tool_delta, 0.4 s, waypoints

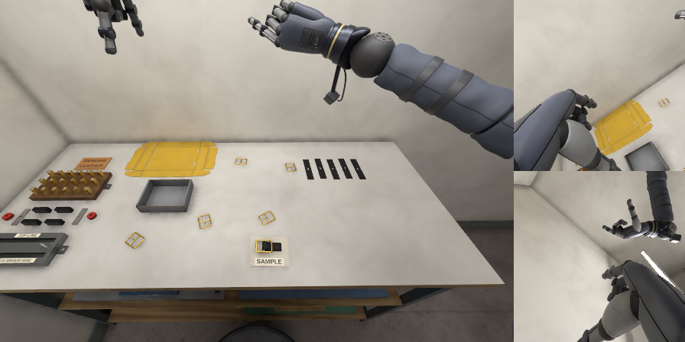R 44 92 551, -37 -15 92, -91 -12 -39, 72, tips 15 -12 123, 15 105 124, 6 44 74, -10 40 67, -22 39 59. L -239 92 431, 0 100 0, 0 0 -100, 72, tips 15 12 123, 15 -105 124, 6 -44 74, -10 -41 66, -21 -39 60. Base. Head 0 46. Camera 573, 0 72 69, 100 0 0

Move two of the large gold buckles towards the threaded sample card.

R583459530544556595499t500500500i500500501m500500500r500500500l500500500 L500500500500500500499t500500500i501500500m500500500r500500501l500500500 B500500500 E500498
